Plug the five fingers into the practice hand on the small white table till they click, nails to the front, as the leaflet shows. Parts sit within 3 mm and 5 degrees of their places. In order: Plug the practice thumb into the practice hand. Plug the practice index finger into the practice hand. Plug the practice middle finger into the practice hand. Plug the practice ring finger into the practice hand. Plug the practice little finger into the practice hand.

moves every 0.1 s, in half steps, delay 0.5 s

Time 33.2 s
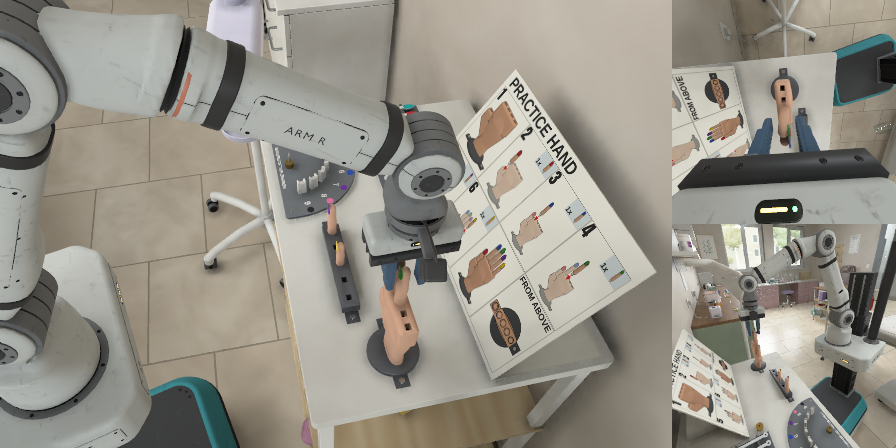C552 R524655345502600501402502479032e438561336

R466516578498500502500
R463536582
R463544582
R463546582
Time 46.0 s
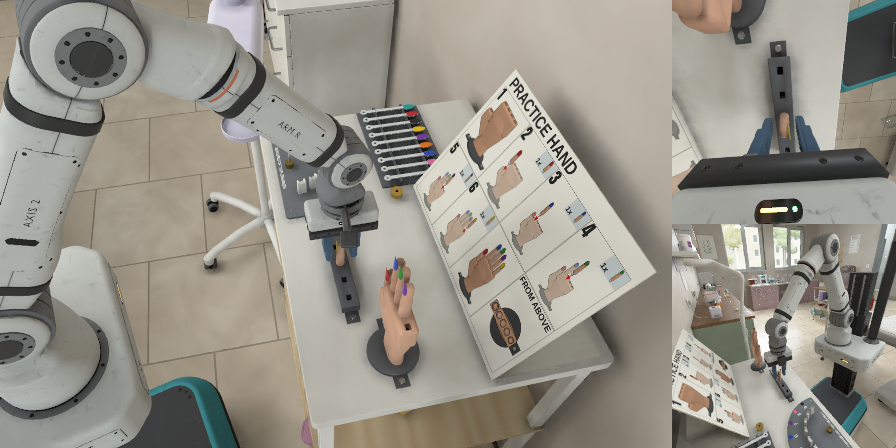C552 R504693383501600500402501479033e444568355

hold
hold
hold
R500488500
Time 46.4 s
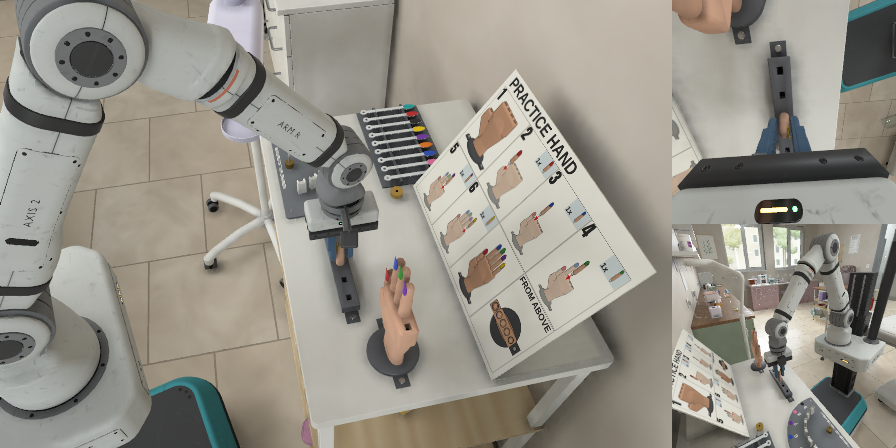C552 R504693383501600500402501479015e444568355

R500474500
R500450498
R501432494
R508426468
R517428438
R520430421
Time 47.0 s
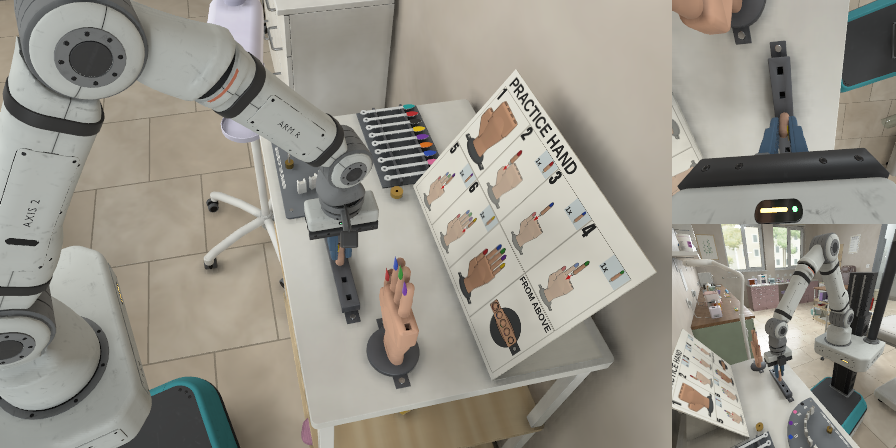C552 R504692383501600500402501479013e444568355

R519432417
R521436417
R523438414
R522442412
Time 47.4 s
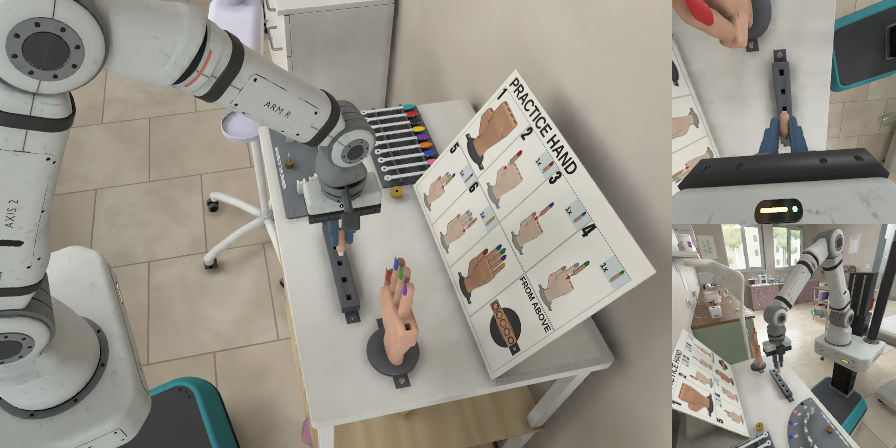C552 R504679380501600500402501479013e437563350

R522450410500502498500
R523464406
R525478408
R536496430
